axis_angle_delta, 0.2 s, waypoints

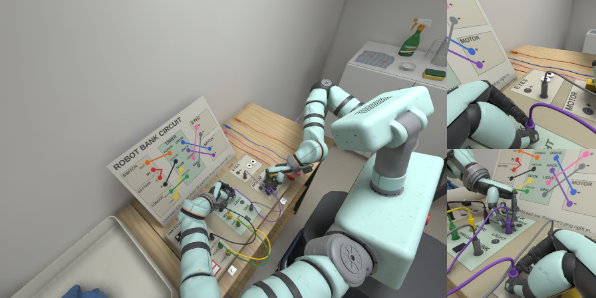R 378 112 899, -18 66 -73, 96 27 0, 0, tips 13 31 104, 14 48 106, 6 38 53. L 472 209 898, -41 -55 -73, -79 61 0, 0, tips 14 -30 104, 14 -48 105, 6 -37 53. Base. Camera 221 446 1568, 48 -43 -77, -74 -67 -9

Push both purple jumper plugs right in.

right position: 0.1 0.1 -0.3; rotation: -0.04 0.02 1.00 2.1; thumb: 0.3 2.5 -1.2; index: 0.4 -2.6 -1.3; middle: 0.0 -0.1 0.1
left position: 0.0 0.0 -0.3; rotation: 0.02 0.02 1.00 9.3; gripper: 0.0; thumb: 0.2 -2.4 -1.1; index: 0.5 2.5 -1.3; middle: 0.0 0.0 0.0
base: 0.0 0.0 0.0
